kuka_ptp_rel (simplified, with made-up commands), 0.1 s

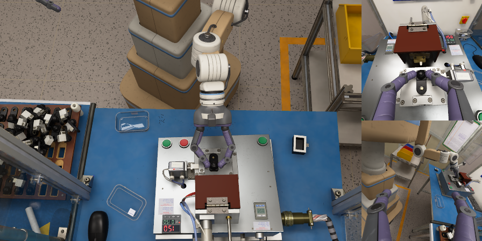R joints 57 38 -49 96 -77 32 99, 325 -87 278, -31 85 -43, 78 49 40, 126, tips 0 -74 146, 0 74 147. L joints 6 3 12 109 31 -57 77, 478 496 165, 69 46 -56, 55 -83 0, 17, tips 0 16 145, 0 -18 146. Torso joints 586. Camera 690 625 1063, -27 -27 -92, -56 83 -8

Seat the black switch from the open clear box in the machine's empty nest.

L: PTP_REL {A1 -0.12, A2 0.07, A3 -0.17, A4 0.50, A5 0.48, A6 -0.35, A7 -0.34}
L: GRIP(11.0)
L: SET_thumb({thumb_x 0.0, thumb_y -1.4, thumb_z 0.6})
L: SET_index({index_x 0.0, index_y 1.9, index_z 0.6})
